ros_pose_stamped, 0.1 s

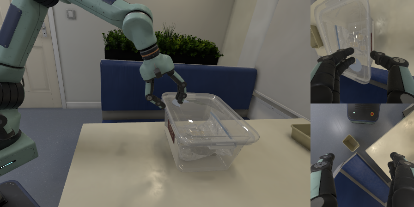R 532 9 335, 0 0 -100, 0 100 0, 152, tips 0 -92 177, 15 90 178, -15 90 178. L 588 563 235, 35 32 -88, -66 -58 -47, 43, tips 0 34 177, 15 -32 178, -15 -32 178. Camera 837 38 500, -46 77 -44, 83 55 10
right_pose: {position: {x: 0.5322, y: 0.0087, z: 0.3351}, orientation: {x: 0.000, y: 1.000, z: 0.000, w: 0.000}}
right_gripper: {position: 0.1523}
right_thumb: {thumb_x: 0.0000, thumb_y: -0.0917, thumb_z: 0.1767}
right_index: {index_x: 0.0152, index_y: 0.0901, index_z: 0.1782}
right_middle: {middle_x: -0.0152, middle_y: 0.0901, middle_z: 0.1782}
left_pose: {position: {x: 0.5882, y: 0.5630, z: 0.2346}, orientation: {x: -0.884, y: 0.398, z: -0.100, w: 0.223}}
left_gripper: {position: 0.0435}
left_thumb: {thumb_x: 0.0000, thumb_y: 0.0339, thumb_z: 0.1768}
left_index: {index_x: 0.0152, index_y: -0.0321, index_z: 0.1784}
left_middle: {middle_x: -0.0152, middle_y: -0.0321, middle_z: 0.1784}

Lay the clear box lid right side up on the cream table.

right_pose: {position: {x: 0.5321, y: 0.0086, z: 0.3353}, orientation: {x: 0.000, y: 1.000, z: 0.000, w: 0.000}}
left_pose: {position: {x: 0.5878, y: 0.5622, z: 0.2194}, orientation: {x: -0.884, y: 0.399, z: -0.100, w: 0.223}}
left_gripper: {position: 0.0323}
left_thumb: {thumb_x: 0.0000, thumb_y: 0.0269, thumb_z: 0.1749}
left_index: {index_x: 0.0152, index_y: -0.0261, index_z: 0.1764}
left_middle: {middle_x: -0.0152, middle_y: -0.0261, middle_z: 0.1764}
